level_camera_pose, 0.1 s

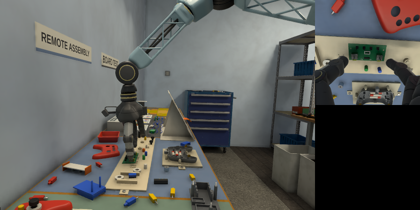R -89 249 762, 9 100 2, 2 -2 100, 87, tips 0 -56 176, 30 125 157, 0 54 178, -30 122 159. Camera 1103, 0 11 99, 100 -3 0
R478562440509600502502498600087t500500500i500500500m500500500r500500500

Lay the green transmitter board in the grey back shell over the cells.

R478566440507600503502497600087r500503497
